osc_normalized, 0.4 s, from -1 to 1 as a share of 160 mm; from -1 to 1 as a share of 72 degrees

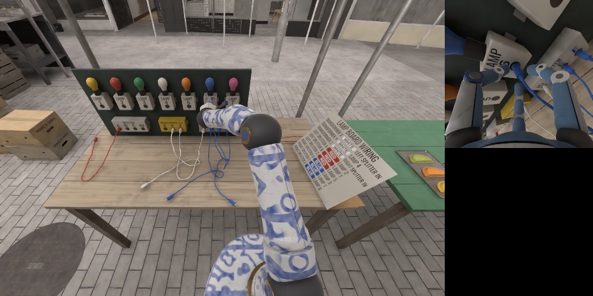R 807 216 266, 91 0 -41, -41 1 -91, 35, tips 0 -27 147, 21 13 147, -22 13 147. Base. Head 0 46. Camera 21 151 775, 70 0 -72, 0 -100 0

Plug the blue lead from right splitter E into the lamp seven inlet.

[-0.337, -0.005, 0.181, 0.000, 0.000, 0.000, 0.49, 0.000, 0.000, 0.000, 0.000, 0.000, 0.000, 0.000, 0.000, 0.000, 0.000, 0.000, 0.000, 0.000, 0.000]
